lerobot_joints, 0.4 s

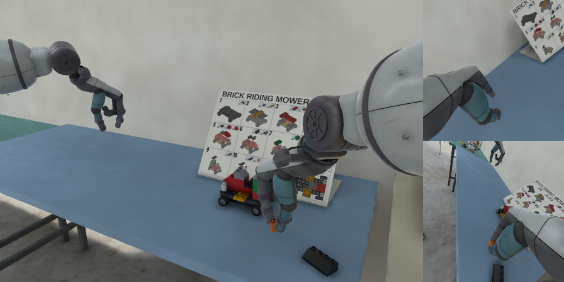R joints 29 79 -52 129 60 -33 -8, 403 -263 102, 1 0 -100, 55 84 1, 0, tips 21 45 153, 24 75 154, 9 54 79. L joints 10 59 -6 120 42 -63 26, 558 403 163, -1 1 -100, -100 10 1, 20, tips 21 -30 153, 23 -86 155, 9 -54 93. Torso joints 535. Base. Camera -119 -468 447, 79 53 -31, 56 -83 -1
{"right_j1.pos": 28.7, "right_j2.pos": 78.7, "right_j3.pos": -52.5, "right_j4.pos": 129.3, "right_j5.pos": 60.3, "right_j6.pos": -32.6, "right_j7.pos": -7.6, "right_grip.pos": 0, "right_thumb_x.pos": 21.0, "right_thumb_y.pos": 44.7, "right_thumb_z.pos": 152.7, "right_index_x.pos": 23.8, "right_index_y.pos": 75.1, "right_index_z.pos": 154.4, "right_middle_x.pos": 8.7, "right_middle_y.pos": 54.2, "right_middle_z.pos": 79.4, "left_j1.pos": 9.6, "left_j2.pos": 59.1, "left_j3.pos": -6.0, "left_j4.pos": 120.4, "left_j5.pos": 42.2, "left_j6.pos": -63.0, "left_j7.pos": 26.1, "left_grip.pos": 17, "left_thumb_x.pos": 21.1, "left_thumb_y.pos": -30.1, "left_thumb_z.pos": 153.1, "left_index_x.pos": 22.6, "left_index_y.pos": -86.4, "left_index_z.pos": 155.2, "left_middle_x.pos": 8.5, "left_middle_y.pos": -54.1, "left_middle_z.pos": 92.9, "t1.pos": 534.7, "forward.pos": 0.0, "left.pos": 0.0, "turn_left.pos": 0.0}

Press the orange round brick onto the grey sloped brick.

{"right_j1.pos": 41.4, "right_j2.pos": 63.5, "right_j3.pos": -52.5, "right_j4.pos": 125.6, "right_j5.pos": 59.3, "right_j6.pos": -49.4, "right_j7.pos": -2.2, "right_grip.pos": 0, "right_thumb_x.pos": 22.4, "right_thumb_y.pos": 58.2, "right_thumb_z.pos": 148.0, "right_index_x.pos": 25.8, "right_index_y.pos": 62.1, "right_index_z.pos": 150.4, "right_middle_x.pos": 8.7, "right_middle_y.pos": 54.9, "right_middle_z.pos": 79.0, "left_j1.pos": 9.4, "left_j2.pos": 59.2, "left_j3.pos": -5.9, "left_j4.pos": 120.4, "left_j5.pos": 42.3, "left_j6.pos": -62.9, "left_j7.pos": 26.1, "left_grip.pos": 17, "left_thumb_x.pos": 21.2, "left_thumb_y.pos": -29.9, "left_thumb_z.pos": 153.1, "left_index_x.pos": 22.5, "left_index_y.pos": -86.1, "left_index_z.pos": 155.1, "left_middle_x.pos": 8.4, "left_middle_y.pos": -54.2, "left_middle_z.pos": 92.6, "t1.pos": 534.8, "forward.pos": 0.1, "left.pos": 0.0, "turn_left.pos": 0.0}
